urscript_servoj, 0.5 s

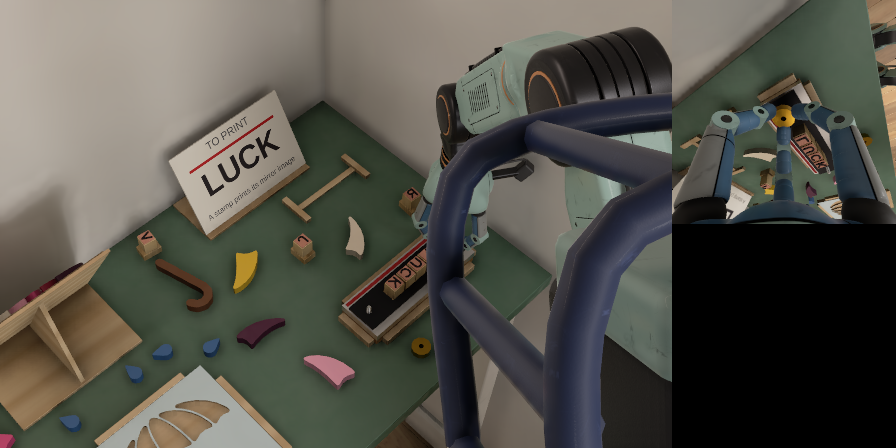R joints 24 35 102 5 35 -150, 448 -207 56, 1 0 -100, -52 85 -1, 20, tips 0 -19 146, 16 9 146, -15 8 146. Torso joints 286. Camera -45 441 1152, 45 -39 -80, -65 -76 1
servoj([0.4178, 0.6163, 1.7862, 0.0896, 0.6134, -2.6099])
rq_move(218)
set_thumb([0.000, -0.019, 0.146])
set_index([0.016, 0.009, 0.146])
set_middle([-0.015, 0.008, 0.146])
set_torso([0.286])

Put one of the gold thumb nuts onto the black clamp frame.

servoj([0.4171, 0.6295, 1.7886, 0.0911, 0.5972, -2.6107])
rq_move(244)
set_thumb([0.000, -0.008, 0.142])
set_index([0.005, 0.001, 0.140])
set_middle([-0.004, 0.001, 0.140])
